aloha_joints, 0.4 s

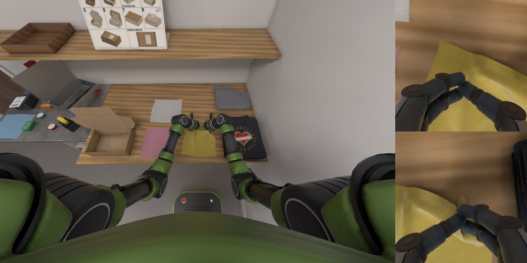R joints -9 9 86 37 -74 88, 595 -83 70, 33 -1 -94, 0 -100 2, 0, tips 0 -3 141, 12 5 145, -12 6 145. L joints -15 11 84 35 -69 94, 597 33 70, 34 2 -94, 1 -100 -1, 0, tips 0 5 144, 12 -4 146, -12 -4 146. Torso joints 707. Base. Head 0 60. Camera 101 0 896, 50 0 -87, 0 -100 0
[-0.268, 0.196, 1.466, 0.611, -1.206, 1.633, 0.00, 0.000, 0.005, 0.144, 0.012, -0.004, 0.146, -0.012, -0.004, 0.146, -0.159, 0.166, 1.508, 0.653, -1.292, 1.538, 0.00, 0.000, -0.003, 0.141, 0.012, 0.005, 0.145, -0.012, 0.006, 0.145, 0.707, 0.000, 0.000, 0.000, 0.001, 1.048]

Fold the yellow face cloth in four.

[-0.254, 0.243, 1.396, 0.623, -1.233, 1.636, 0.00, 0.000, 0.011, 0.145, 0.012, -0.010, 0.147, -0.012, -0.010, 0.147, -0.159, 0.187, 1.465, 0.656, -1.290, 1.536, 0.00, 0.000, 0.011, 0.134, 0.012, -0.008, 0.138, -0.012, -0.008, 0.138, 0.707, 0.000, 0.000, 0.000, -0.001, 1.048]
